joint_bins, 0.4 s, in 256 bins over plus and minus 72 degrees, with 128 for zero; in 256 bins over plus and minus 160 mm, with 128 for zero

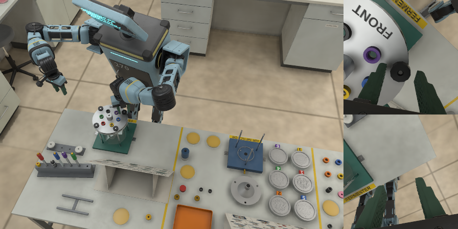R joints 120 61 -95 121 101 -93 60, 388 -276 310, -1 1 -100, -1 -100 -1, 44. L joints 123 22 -111 130 -86 70 148, 296 66 221, 1 1 -100, -68 73 0, 42. Torso joints 486. Base. Camera 1058 748 1539, -53 -26 -81, -45 89 0

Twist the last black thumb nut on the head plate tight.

128 128 128 128 128 128 128 101 127 128 127 128 127 128 150 98 128 128 128 128
